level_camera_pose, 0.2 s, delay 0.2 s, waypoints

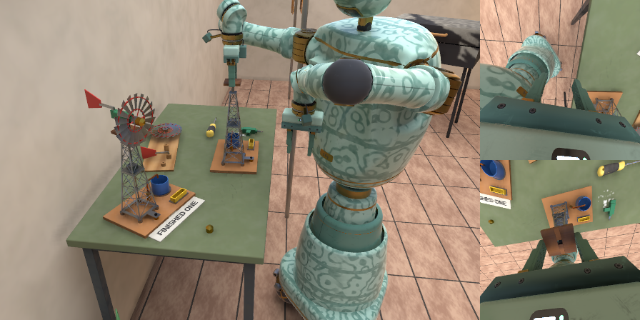R -22 404 1200, 1 100 0, 7 0 100, 55. L 179 537 962, 0 100 -2, -96 0 28, 50. Base. Camera 729, 0 51 86, 100 0 0
R494601550501600500507500600055 L545634490500600498404500528050 B500500500

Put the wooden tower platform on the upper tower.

R495601550501600500508500600045 B500501500
